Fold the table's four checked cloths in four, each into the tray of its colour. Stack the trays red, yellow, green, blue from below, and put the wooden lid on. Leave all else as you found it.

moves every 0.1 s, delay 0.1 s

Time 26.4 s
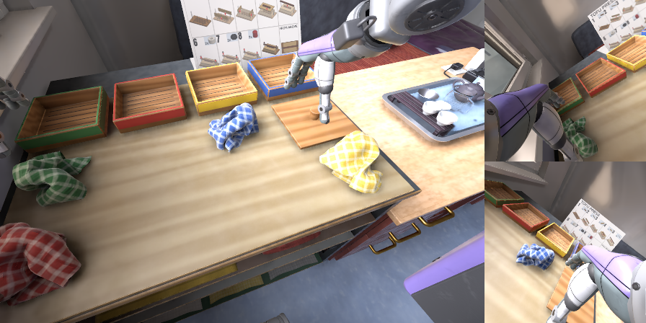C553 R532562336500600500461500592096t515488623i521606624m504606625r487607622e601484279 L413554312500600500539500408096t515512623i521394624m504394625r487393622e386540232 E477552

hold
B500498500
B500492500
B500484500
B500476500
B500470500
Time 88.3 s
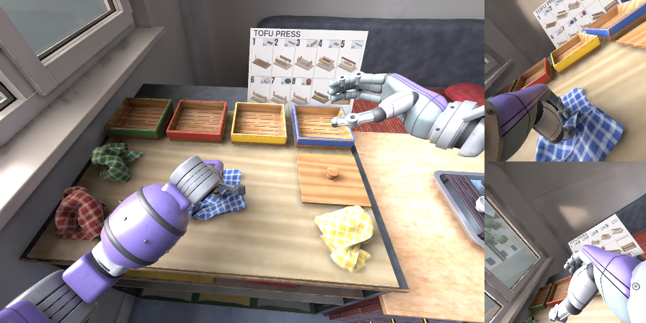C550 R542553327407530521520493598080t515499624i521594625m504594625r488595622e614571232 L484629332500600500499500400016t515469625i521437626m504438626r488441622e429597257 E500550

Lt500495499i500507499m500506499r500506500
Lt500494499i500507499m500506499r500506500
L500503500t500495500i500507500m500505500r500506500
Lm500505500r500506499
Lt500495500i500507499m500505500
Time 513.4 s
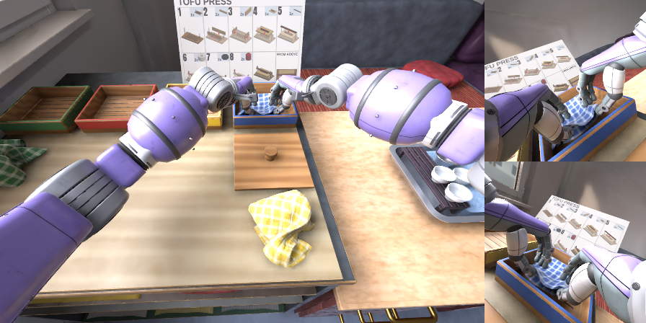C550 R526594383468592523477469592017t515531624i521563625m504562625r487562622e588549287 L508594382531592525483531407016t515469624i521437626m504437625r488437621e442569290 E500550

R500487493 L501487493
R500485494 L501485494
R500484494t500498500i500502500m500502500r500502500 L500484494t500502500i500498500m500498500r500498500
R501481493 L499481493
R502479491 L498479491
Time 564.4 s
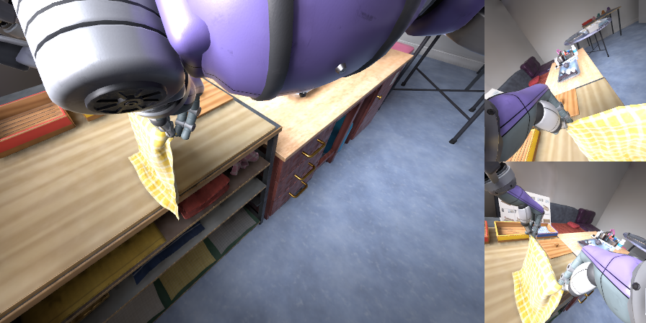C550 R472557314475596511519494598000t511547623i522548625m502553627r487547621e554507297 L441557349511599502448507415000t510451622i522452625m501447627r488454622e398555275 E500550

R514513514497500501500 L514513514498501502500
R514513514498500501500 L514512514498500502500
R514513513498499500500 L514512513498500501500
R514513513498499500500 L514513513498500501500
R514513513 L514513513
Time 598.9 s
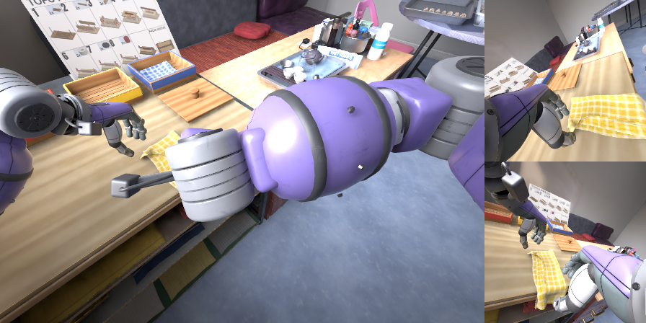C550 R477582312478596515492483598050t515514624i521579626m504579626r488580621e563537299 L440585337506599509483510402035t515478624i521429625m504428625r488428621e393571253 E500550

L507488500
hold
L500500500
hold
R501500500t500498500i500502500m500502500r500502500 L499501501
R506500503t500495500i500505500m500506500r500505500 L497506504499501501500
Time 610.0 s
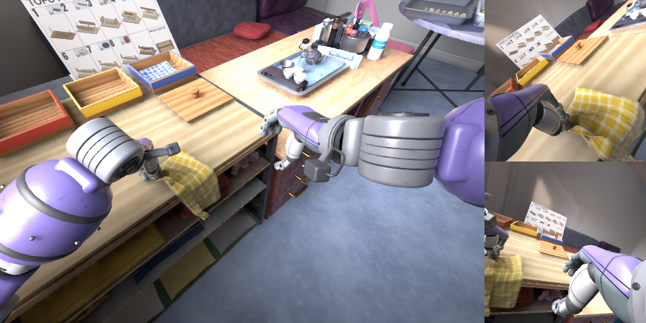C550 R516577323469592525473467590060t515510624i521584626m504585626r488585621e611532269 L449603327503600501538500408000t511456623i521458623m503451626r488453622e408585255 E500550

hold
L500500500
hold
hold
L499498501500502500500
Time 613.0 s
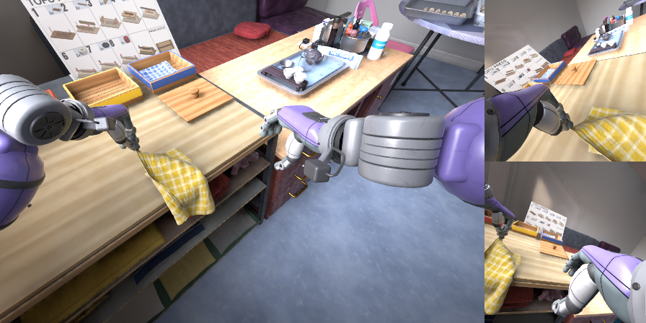C550 R516577323469592525473467590060t515510624i521584626m504585626r488585621e611532269 L438588337508599509504509400000t511455623i520458622m503450626r488453622e396575253 E500550

hold
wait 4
L499495501500501500500
L498489502
L497482503500502500500
L497478504
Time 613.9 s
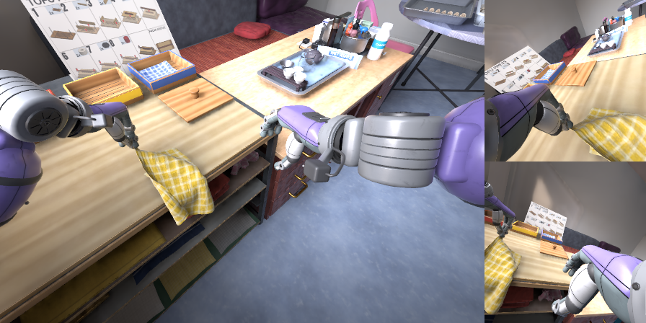C550 R516577323469592525473467590060t515510624i521584626m504585626r488585621e611532269 L438586337508599509503509400000t511455623i520458622m503450626r488453622e396574254 E500550

L497475505500502500500
L498475505500503500500
L499475505
L499475505500502500500
L500476504500502499500
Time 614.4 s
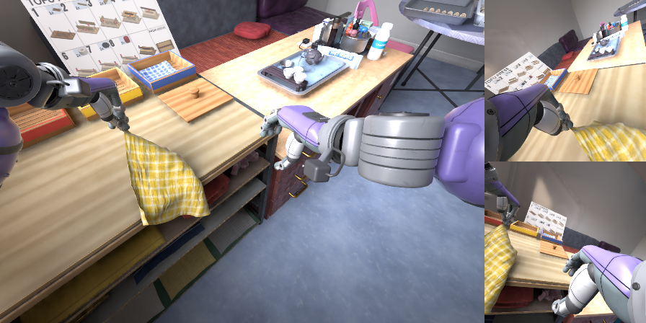C550 R516577323469592525473467590060t515510624i521584626m504585626r488585621e611532269 L437574340508599509499509400000t511455623i520458622m503450626r488453622e395569260 E500550

L501476504500502500500
L502476504500502500500
L502476503500503500500
L502476503
L503476503501502500500
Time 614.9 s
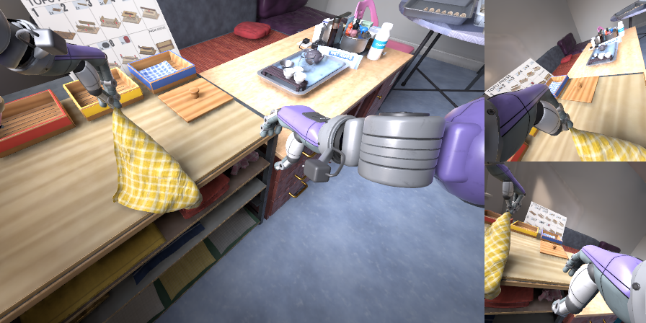C550 R516577323469592525473467590060t515510624i521584626m504585626r488585621e611532269 L437561342509599508496508400000t511455623i520458622m503450626r488453622e397563267 E500550

L505477504501502500500
L506477504501503501500
L508478504501503501500
L509478504502502501500
L510477504502502501500
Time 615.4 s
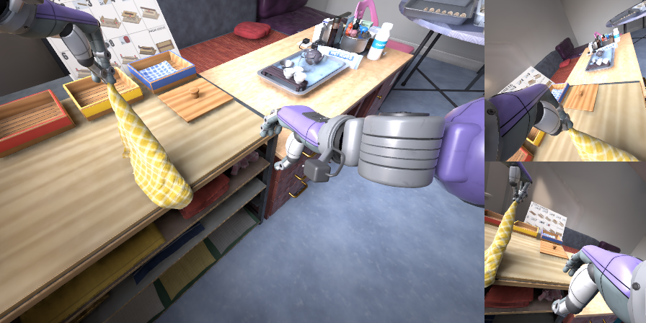C550 R516577323469592525473467590060t515510624i521584626m504585626r488585621e611532269 L440549343509599509492510401000t511455623i520458622m503450626r488453622e400557275 E500550

L511477504502502501500e503481512
L511478503501502500500e500478509
L511477503501502500500e501478509
L511478503502503501500e503480509
L511479502502503501500e502480507
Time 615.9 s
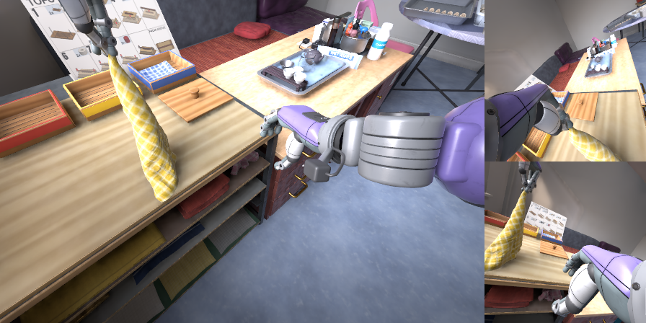C550 R516577323469592525473467590060t515510624i521584626m504585626r488585621e611532269 L446537345508599511488512401000t511455623i520458622m503450626r488453622e402547281 E500550

L511478501502502501500e504480508
L510477501502502501500e503478507
L511478500502502501500e503478506
L511477499502502502500e504478506
L511477498502503502500e504478505
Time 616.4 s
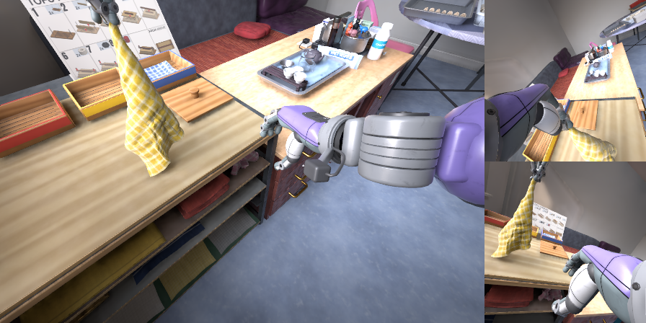C550 R516577323469592525473467590060t515510624i521584626m504585626r488585621e611532269 L451526346506599514484515402000t511455623i520458622m503450626r488453622e403537285 E500550

L511479498e504478504
L509483499501502501500e505483504
L507487499501501501500e504490503
hold
hold
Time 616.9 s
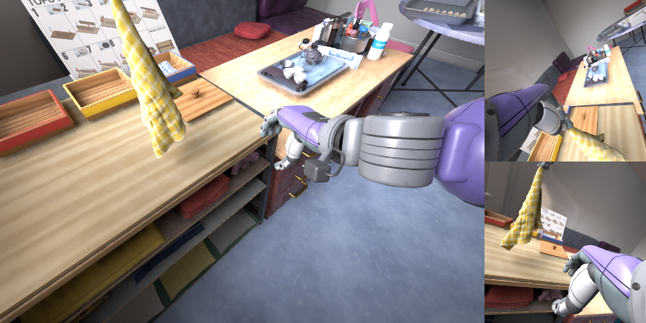C550 R516577323469592525473467590060t515510624i521584626m504585626r488585621e611532269 L456516345504599516480517403000t511455623i520458622m503450626r488453622e406527287 E500550

L500500500
hold
hold
hold
hold
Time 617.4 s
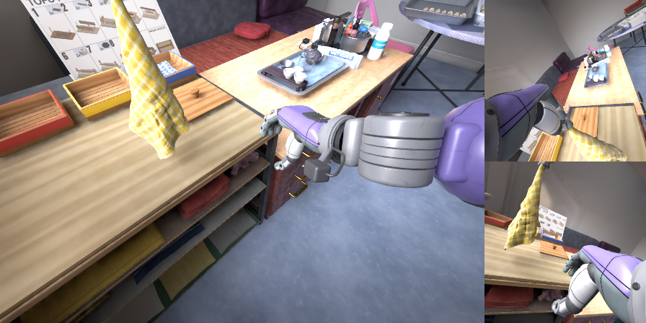C550 R516577323469592525473467590060t515510624i521584626m504585626r488585621e611532269 L456515345504599517480517403000t511455623i520458622m503450626r488453622e406527287 E500550

hold
hold
hold
hold
hold
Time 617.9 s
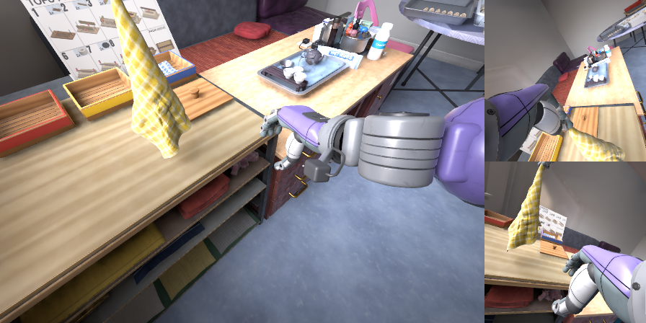C550 R516577323469592525473467590060t515510624i521584626m504585626r488585621e611532269 L456515345504599517480517403000t511455623i520458622m503450626r488453622e406527287 E500550

hold
hold
hold
hold
hold
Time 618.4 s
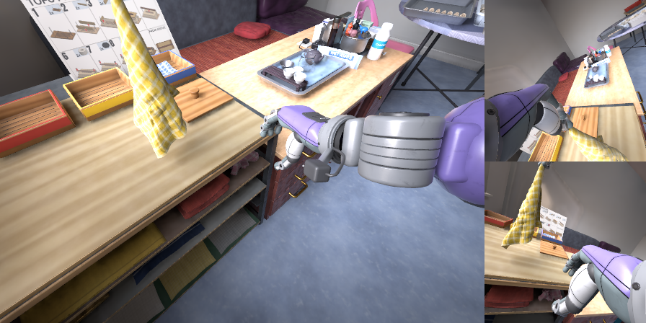C550 R516577323469592525473467590060t515510624i521584626m504585626r488585621e611532269 L456515345504599517480517403000t511455623i520458622m503450626r488453622e406527287 E500550

hold
hold
hold
hold
hold
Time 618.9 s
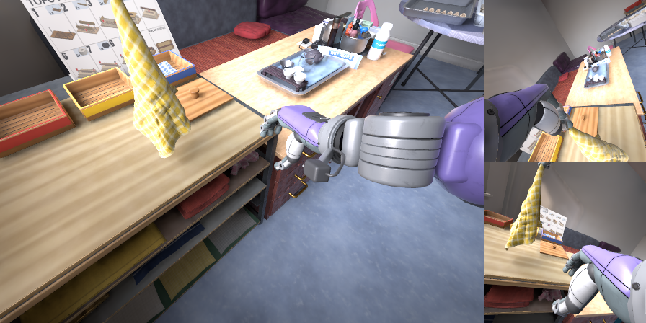C550 R516577323469592525473467590060t515510624i521584626m504585626r488585621e611532269 L456515345504599517480517403000t511455623i520458622m503450626r488453622e406527287 E500550

hold
hold
hold
hold
hold
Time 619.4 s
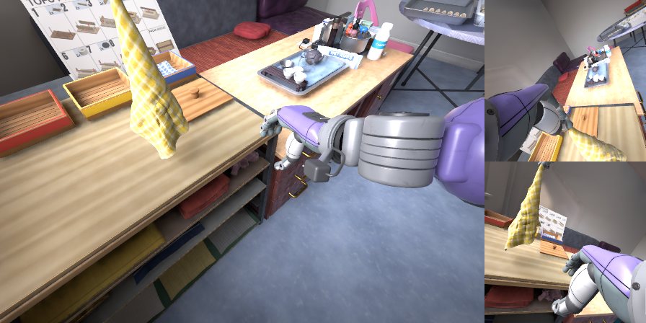C550 R516577323469592525473467590060t515510624i521584626m504585626r488585621e611532269 L456515345504599517480517403000t511455623i520458622m503450626r488453622e406527287 E500550

hold
hold
hold
hold
hold
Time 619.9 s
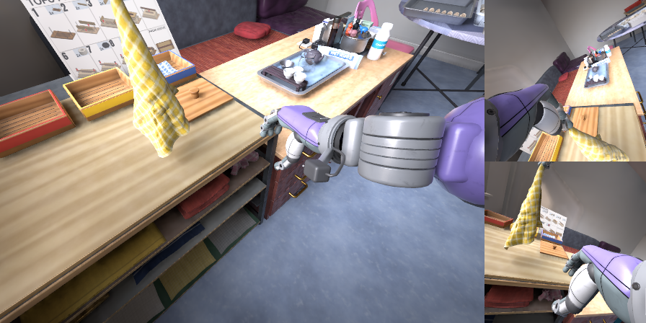C550 R516577323469592525473467590060t515510624i521584626m504585626r488585621e611532269 L456515345504599517480517403000t511455623i520458622m503450626r488453622e406527287 E500550

hold
hold
hold
hold
hold
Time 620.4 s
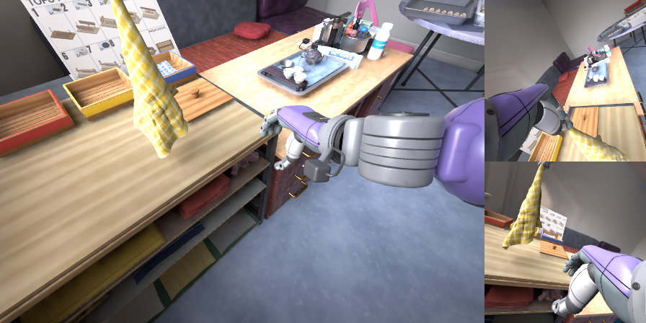C550 R516577323469592525473467590060t515510624i521584626m504585626r488585621e611532269 L456515345504599517480517403000t511455623i520458622m503450626r488453622e406527287 E500550

hold
hold
hold
hold
hold
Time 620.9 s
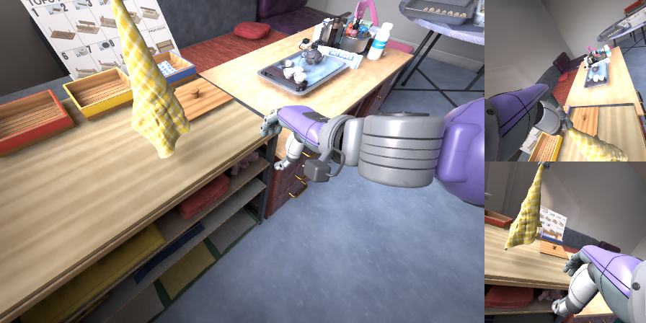C550 R516577323469592525473467590060t515510624i521584626m504585626r488585621e611532269 L456515345504599517480517403000t511455623i520458622m503450626r488453622e406527287 E500550

hold
R499500501500501501500t500505500i500497500m500496500r500497500 L500500500500503500500
R499499501499501503500t500510500i500492500m500491500r500491500 L500500499500506501500
R498499502498501504500t500513500i500489500m500488500r500488500 L500500499500509501500
R498498503498502505500t500511500i500488500m500487500r500488500 L501500498500511500500
R497498503498503506500t500499500i500498500m500499500r500494500 L501500498500512500500
R497498502498503507500t501510498i500493499m500497499r500494500 L500500498500512501500
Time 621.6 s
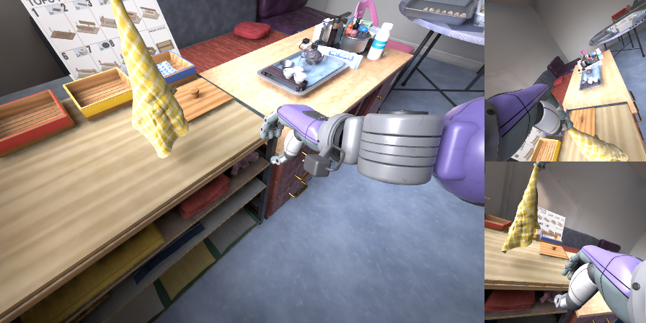C550 R515576324465591524476467591037t515521624i521574626m504573626r488573621e611533269 L457516345505599516469517406000t511455623i520458622m503450626r488453622e405528287 E500550

R497498502497502507500t500499500i500497500m500497500r500499500 L500500499500512501500
R497498503497502506500t500503500i500494500m500494500r500497500 L500500499499512500500i498516490
R497499503498503506500t500501501 L500500498499512500500
R497499503498503506500t501515497i500491498m500496498 L501500498500512501500
R497498503498503506500t500501500i500499500m500499500 L501500498500512501500
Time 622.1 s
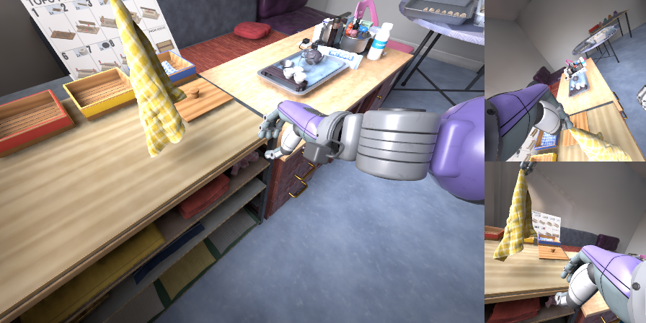C550 R514575325457588521484469594029t515524624i521568626m504568626r488568621e611535269 L457515344507599514452516414000t510454623i520460622m502449628r488453622e405529286 E500550

R497498503498502507500t500499500i500501500 L501500499500512500500
R497499503498502507500i500504501 L500500499499512500500
R498498503498503506500 L500500498499512501500
R497498502497503506500 L501499498500512501500
R497498502497502506500 L501500498500512501500t511465478
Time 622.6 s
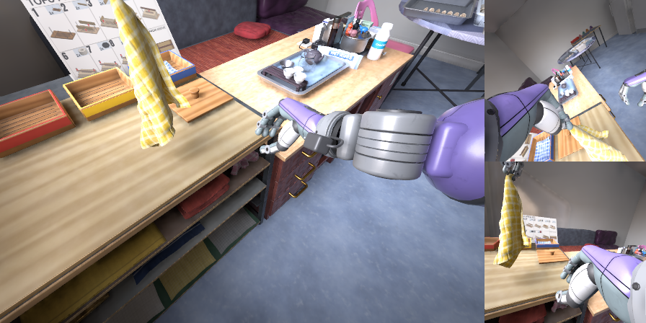C550 R512574326448583521492471595025t515527624i521566625m504567626r488567621e611537269 L457516343509599512434515426000t510452622i520462620m502448628r488453622e406529287 E500550

R497499503498502506500 L501500498500512500500
R497499503498503506500 L501500498500512500500
R497498503498503506500 L500500498499513501500
R497498503498502506500e499501501 L500500499499512501500
R497499503498502507500 L501500499500512501500
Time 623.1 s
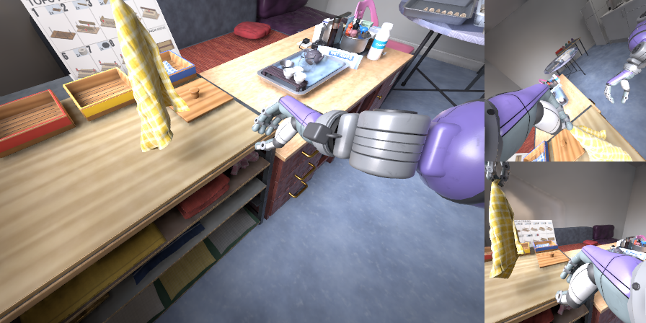C550 R510573328439577520500475597025t515527624i521566625m504567626r488567621e610539269 L457516342510599509418514444000t510451622i520462620m502447628r488453622e408529288 E500550

R497499502498503507500 L501500498500512501500
R497498502498503506500 L501500498500512501500e501494500
R497498503497502506500 L501500498499512500500e499491499
R497499503497502506500 L500500499499512500500
R497499503498503506500 L500500499499512501500e502492500
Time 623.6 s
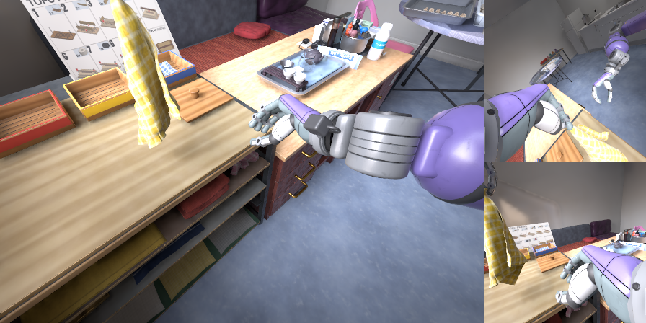C550 R508572329432571520506478597025t515527624i521566625m504567626r488567621e610541269 L458516341510599507409512461000t510451622i520462620m502447628r488453622e409526289 E500550

R497498503498503506500 L501499498500512501500e501489500
R497498502498503506500 L501500498500512501500t509471481
R497499502498502506500 L501500498500512501500e503493500
R497499502498502507500 L501500499500512501500e502488500
R497498503498502507500 L500500499500511500500
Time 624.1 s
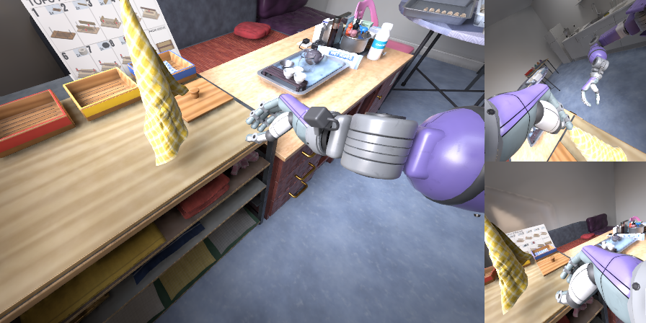C550 R506571331425563520513484598025t515527624i521566625m504567626r488567621e609544270 L458516340510599504402511484000t511447620i520462621m502449628r488453622e411522290 E500550

R497499503498503506500 L500500498499512500500e503490500
R497499503497503506500 L501500498499512501500
R497499502497503506500e499503501 L501500499500512501500e505487501
R497498502498503506500 L501500499500512501500e506487501
R496498503498502506500 L501499498500512500500e506487501
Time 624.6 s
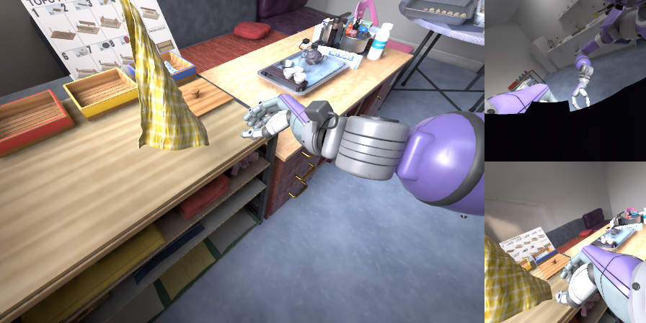C550 R504570332419555521519491598025t515527624i521566625m504567626r488567621e608546270 L459516339510600501401510506000t511447620i520462621m502449628r488453622e413516290 E500550

R496499503498502506500 L501500498499512501500e508487501
R497499502498503507500 L501500498499512501500
R497498502498503507500 L501499498500512501500e509489501
R497499502497502506500 L501501499500512500500
R497498503498502505500 L500500499500509500500e507490501
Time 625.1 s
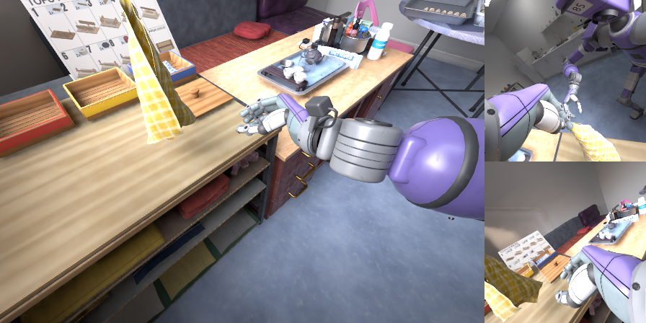C550 R503569333415547523524496597025t515527624i521566625m504567626r488567621e607550270 L459515338509600498403509525000t511446620i520462621m502449628r488453622e417510291 E500550

R498499502499502503500 L500500499500506501500
L500499499500503501500
R500500500500500501500
hold
hold
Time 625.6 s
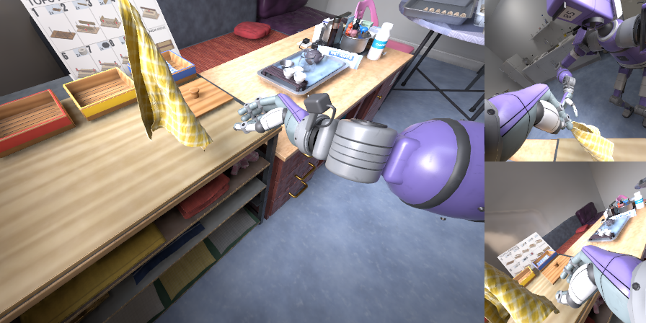C550 R501568334413542524527500596025t515527624i521566625m504567626r488567621e606551271 L459515337508600497407508536000t511446620i520462621m502449628r488453622e420507292 E500550

hold
hold
hold
hold
hold
